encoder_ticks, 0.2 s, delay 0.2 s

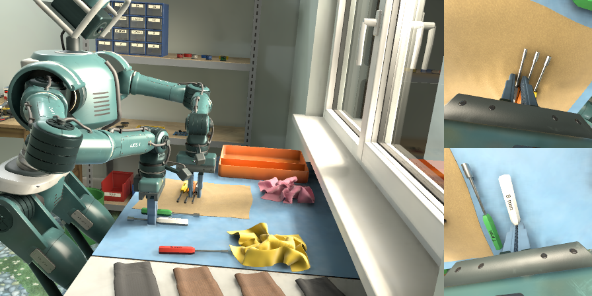R joints 80 65 -98 134 75 -81 68, 316 -229 753, 0 0 -100, 4 -100 0, 4. L joints 81 9 -94 94 81 -85 -5, 400 -39 755, 0 0 -100, -100 0 0, 14. Torso joints 264. Base. Camera 541 -1229 1242, -6 96 -28, 100 7 6
2961,2787,939,3569,2906,1127,2822,4,2968,2149,983,3112,2964,1076,1995,14,264,0,0,2048

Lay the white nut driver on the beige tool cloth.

3008,2790,964,3587,2967,1091,2858,0,2994,2158,1008,3130,2991,1048,1999,14,263,0,0,2048
